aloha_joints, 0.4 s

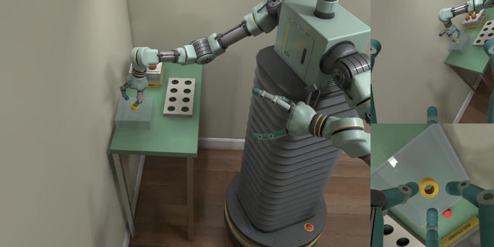R joints 48 21 -19 64 60 -116 131, 643 -342 119, 22 -11 -97, 4 -99 12, 43, tips 0 -30 146, 26 15 146, -25 15 147. L joints -6 64 36 136 -80 63 -138, 366 250 483, 51 -83 -21, -86 -48 -17, 142, tips 0 82 147, 71 -41 147, -71 -41 147. Torso joints 482. Base. Camera 836 913 1217, -23 -67 -71, -94 34 -1
[-0.110, 1.123, 0.628, 2.381, -1.388, 1.099, -2.405, 1.00, 0.000, 0.082, 0.147, 0.071, -0.041, 0.147, -0.071, -0.041, 0.147, 0.829, 0.362, -0.332, 1.124, 1.046, -2.025, 2.294, 0.30, 0.000, -0.030, 0.146, 0.026, 0.015, 0.146, -0.025, 0.015, 0.147, 0.482, 0.000, 0.000, 0.000]

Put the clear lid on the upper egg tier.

[-0.110, 1.123, 0.629, 2.381, -1.388, 1.100, -2.405, 1.00, 0.000, 0.082, 0.147, 0.071, -0.041, 0.147, -0.071, -0.041, 0.147, 0.808, 0.358, -0.360, 1.048, 0.979, -1.881, 2.216, 0.30, 0.000, -0.030, 0.146, 0.026, 0.015, 0.146, -0.025, 0.015, 0.147, 0.482, 0.000, 0.000, 0.000]
